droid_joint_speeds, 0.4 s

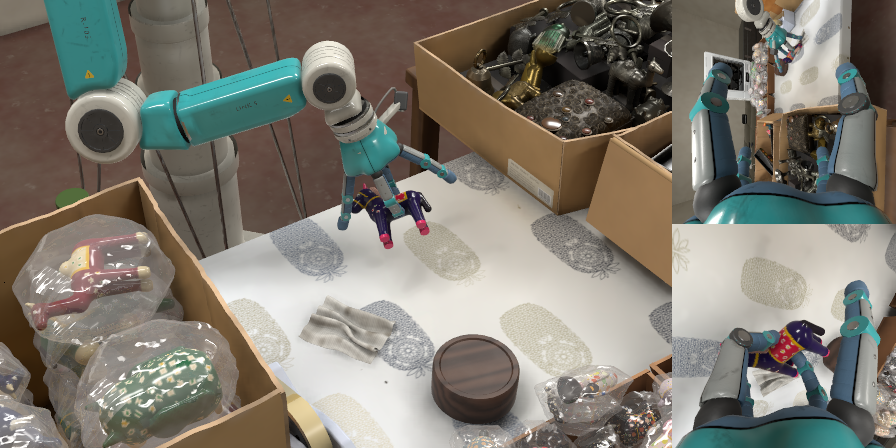R joints 5 18 -13 108 12 -83 87, 439 -285 119, 42 1 -91, 33 -93 14, 21, tips 0 -15 121, 80 0 120, 0 20 122, -81 0 120. L joints 17 34 -14 119 84 -69 23, 399 115 338, 16 -88 -44, -91 4 -41, 126, tips 0 73 123, 73 0 123, 0 -73 123, -73 0 123. Torso joints 456. Camera 656 -1332 1054, -21 71 -67, 97 26 -2

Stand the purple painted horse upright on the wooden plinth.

[-0.11, -0.17, 0.61, 0.01, 0.38, 0.37, 0.31, 0.95, 0.000, 0.000, 0.000, 0.000, 0.000, 0.000, 0.000, 0.000, 0.000, 0.000, 0.000, 0.000, 0.00, 0.00, 0.00, 0.00, 0.00, 0.00, 0.00, 0.00, 0.000, 0.000, 0.000, 0.000, 0.000, 0.000, 0.000, 0.000, 0.000, 0.000, 0.000, 0.000, 0.000]
